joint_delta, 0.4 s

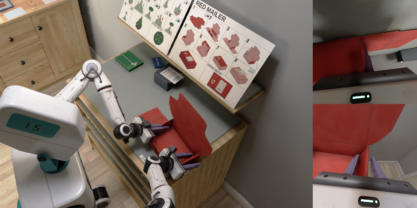R joints 120 22 -132 115 -140 57 -65, 595 -97 39, 81 5 -59, 6 -100 -1, 47. L joints 110 26 -126 122 -150 77 -61, 567 123 32, 86 5 -51, -6 100 0, 2. Torso joints 209. Base. Camera 188 -565 1190, 27 57 -78, 90 -44 -1

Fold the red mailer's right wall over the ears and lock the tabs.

R499497500498501505500460 L499501498501494501502498 B500500500
